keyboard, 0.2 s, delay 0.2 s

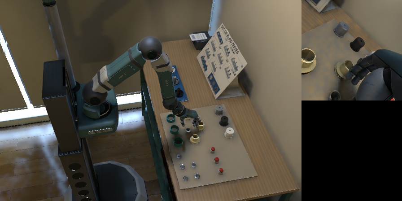R 193 1363 1125, 0 100 0, 99 0 15, 42, tips 15 18 125, 24 75 126, 6 75 126. Base. Camera 1434, -1 72 69, 100 1 0

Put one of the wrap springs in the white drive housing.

> f1 x6 thumb 0 2 0 index 0 -3 0 middle 0 -2 0
